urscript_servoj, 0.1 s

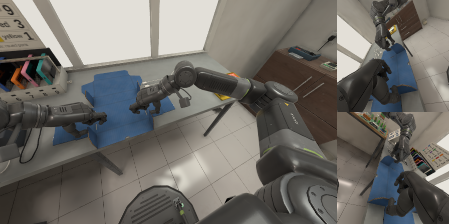R joints 91 54 -75 116 100 -53 -21, 461 -90 69, 5 16 -99, 22 96 17, 23, tips 15 22 105, 16 75 108, 6 44 75, -10 40 66, -22 39 60. L joints 97 56 -83 118 102 -49 -19, 458 96 69, 4 -16 -99, -25 95 -16, 22, tips 17 -22 105, 16 -75 107, 6 -44 74, -10 -40 66, -21 -39 60. Torso joints 141. Base. Head -24 40. Camera 183 -35 447, 53 -31 -79, -40 -91 9
servoj([1.5883, 0.9477, -1.3114, 2.0268, 1.7519, -0.9193, -0.3633]) # right
rq_move(194) # right
set_thumb([0.015, 0.022, 0.105]) # right
set_index([0.016, 0.075, 0.108]) # right
set_middle([0.006, 0.044, 0.075]) # right
set_ring([-0.010, 0.040, 0.066]) # right
set_little([-0.022, 0.039, 0.060]) # right
servoj([1.7016, 0.9836, -1.4515, 2.0517, 1.7781, -0.8467, -0.3397]) # left
rq_move(195) # left
set_thumb([0.017, -0.022, 0.105]) # left
set_index([0.016, -0.075, 0.107]) # left
set_middle([0.006, -0.044, 0.074]) # left
set_ring([-0.010, -0.040, 0.066]) # left
set_little([-0.021, -0.039, 0.060]) # left
set_torso([0.141])
set_base([0.000, 0.000, 0.0000])
set_head([-0.4200, 0.6992])

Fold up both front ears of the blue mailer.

servoj([1.6255, 0.9196, -1.3900, 2.1102, 1.4588, -0.8342, 0.0429]) # right
rq_move(188) # right
set_thumb([0.015, 0.019, 0.107]) # right
set_little([-0.021, 0.039, 0.060]) # right
servoj([1.7463, 0.9494, -1.5362, 2.1320, 1.4628, -0.7578, 0.0967]) # left
rq_move(191) # left
set_thumb([0.016, -0.020, 0.107]) # left
set_middle([0.006, -0.044, 0.075]) # left
set_little([-0.021, -0.038, 0.060]) # left
set_base([0.000, 0.000, 0.0003])
